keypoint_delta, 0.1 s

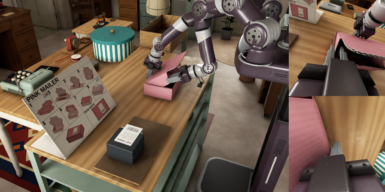R 22 778 1363, -25 96 10, -90 -26 36, 0. L 132 703 1203, -81 50 32, 35 -4 94, 18. Base. Camera 1689, 0 56 83, 100 0 0

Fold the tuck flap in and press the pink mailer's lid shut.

R502502500499500501499499501 L505486464500500500500500500 B500500500
